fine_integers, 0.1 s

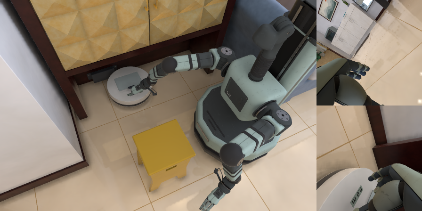R 506 -473 138, -1 -41 -91, 100 -1 0, 49, tips 13 -3 105, 13 79 105, 5 37 62, -9 34 56. L 430 355 177, 33 16 -93, -89 -27 -36, 81, tips 13 10 103, 18 -89 104, 3 -89 105, -11 -90 102. Camera 756 441 1431, -23 -49 -84, -91 41 1
50612,-47272,13802,20003,19815,-4293,4872,1295,-325,10511,1300,7933,10537,483,3682,6236,-859,3393,5559,43046,35500,17654,-22518,16595,-2418,8060,1263,1031,10331,1774,-8899,10427,334,-8948,10526,-1055,-9013,10209

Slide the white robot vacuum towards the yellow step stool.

50749,-52177,13321,19887,19701,-4468,4698,1295,-125,10411,1296,7910,10540,482,3681,6225,-796,3330,5614,43019,35512,17643,-22519,16593,-2418,8060,1260,1026,10333,1776,-8897,10428,334,-8946,10527,-1058,-9014,10208
